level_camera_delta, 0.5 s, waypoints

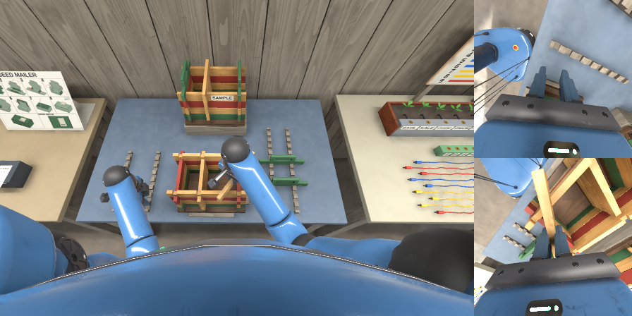R -12 720 298, -3 100 5, -82 -6 57, 13. L -369 839 260, 1 100 0, -25 0 97, 29. Base. Head 0 62. Camera 967, 0 88 47, 100 0 0

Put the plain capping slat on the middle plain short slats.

R396496523496445496487 L485510492499498501500 B500500500
